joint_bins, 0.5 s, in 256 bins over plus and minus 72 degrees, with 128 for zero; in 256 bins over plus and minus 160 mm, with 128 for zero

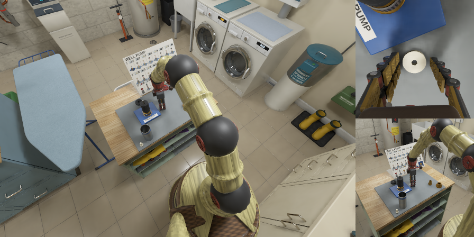R joints -16 41 26 71 0 41 -79, 686 182 839, 0 0 -100, 100 8 0, 57. Torso joints 258. Camera 46 182 1732, 48 -9 -87, -19 -98 0

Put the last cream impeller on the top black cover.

128 129 128 128 129 127 127 110 128
